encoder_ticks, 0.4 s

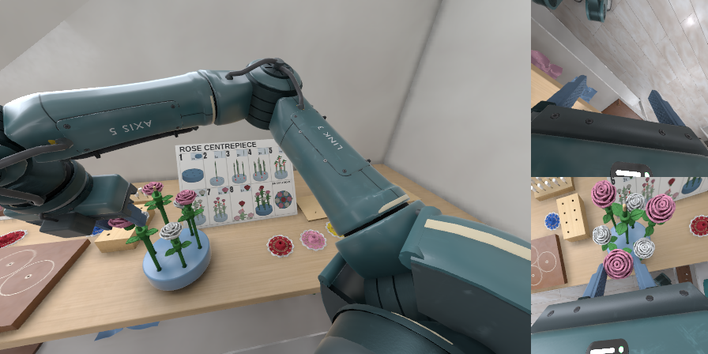R joints 120 12 -97 101 -87 99 118, 444 -35 248, 41 -27 -87, -55 -83 0, 45. L joints 130 78 -113 124 -74 99 -134, 338 331 189, 0 0 -100, 0 100 0, 110. Torso joints 323. Base. Head -43 30. Camera 96 -61 476, 64 -59 -50, -68 -73 0
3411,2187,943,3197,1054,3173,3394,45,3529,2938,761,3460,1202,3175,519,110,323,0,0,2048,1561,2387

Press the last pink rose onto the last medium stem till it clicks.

3398,2203,928,3170,1030,3160,3352,36,3529,2938,761,3461,1202,3175,519,110,323,0,0,2048,1562,2387
